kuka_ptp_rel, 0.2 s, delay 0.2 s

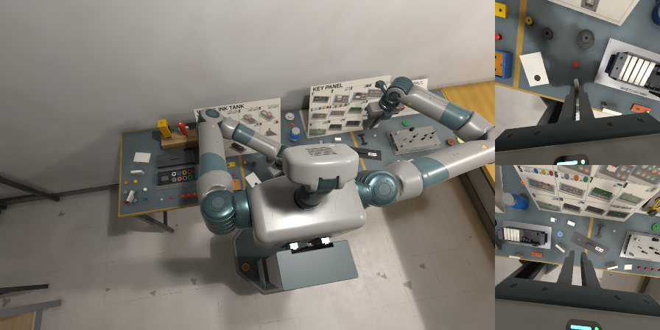R joints 112 84 -113 127 -89 88 -137, 415 -462 260, 0 0 -100, 0 -100 0, 16. L joints 73 6 -112 125 -118 82 -30, 312 -38 53, 0 0 -100, 42 -91 0, 7. Torso joints 849. Base. Camera -93 177 1265, 38 -5 -92, -16 -99 -1

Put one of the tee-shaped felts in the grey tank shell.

R: PTP_REL {A1 -0.02, A2 0.01, A3 -0.01, A4 -0.07, A5 0.00, A6 -0.02, A7 -0.08}
L: PTP_REL {A1 2.10, A2 -3.29, A3 1.18, A4 -3.09, A5 2.38, A6 0.25, A7 -5.25}
L: GRIP(0.0)
